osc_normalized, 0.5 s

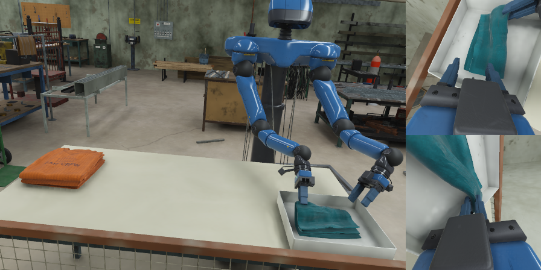R 743 37 86, 77 -6 -64, 64 -4 77, 12. L 766 237 132, 40 -58 -70, -91 -24 -32, 62. Base. Camera 1818 -335 736, -94 -4 -35, -7 100 6

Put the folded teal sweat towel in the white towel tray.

[0.000, 0.000, 0.000, 0.000, 0.000, 0.000, 0.81, 0.021, 0.013, 0.002, -0.074, 0.048, -0.018, -0.33, 0.000, 0.000, 0.000]
